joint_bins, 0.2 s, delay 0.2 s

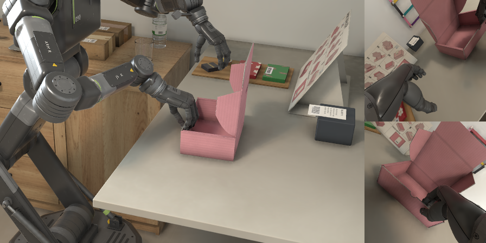R joints 53 45 -82 121 13 -66 71, 442 -100 903, 20 5 -98, 95 25 20, 0, tips 16 42 124, 23 55 126, 5 53 124, -12 50 121, -28 50 109. L joints 26 56 -28 124 49 -75 27, 423 250 968, -1 -1 -100, -95 33 0, 84, tips 15 3 124, 21 -96 126, 4 -96 125, -13 -96 122, -28 -97 106. Torso joints 362. Base. Camera 826 -1541 1680, -23 86 -46, 96 28 4

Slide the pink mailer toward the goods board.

129 126 128 126 129 127 127 0 128 128 128 128 128 128 128 128 128 128 128 128 128 128 128 128 128 128 126 129 130 126 222 128 128 128 128 128 128 128 128 128 128 128 128 128 128 128 128 127 127 128
